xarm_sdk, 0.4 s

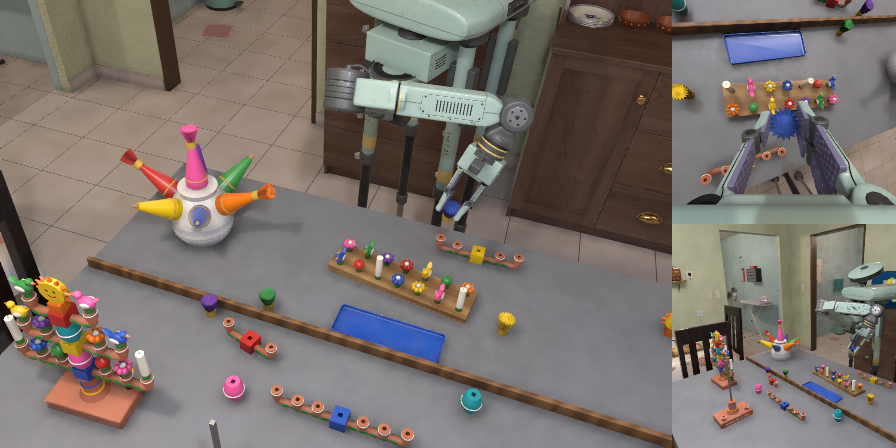R 485 351 234, 41 -21 -89, 8 -96 26, 31. Base. Camera 1464 776 1085, -59 -46 -66, -63 78 3
arm.set_servo_cartesian([485.4, 350.7, 234.4, 163.5, -22.5, 10.9])
arm.set_gripper_position(219)
base.move(0.0, 0.0, 0.0)

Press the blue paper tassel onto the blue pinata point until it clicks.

arm.set_servo_cartesian([514.3, 338.1, 245.9, 162.0, -20.4, 12.2])
arm.set_gripper_position(188)
base.move(-0.1, 0.3, 0.0)
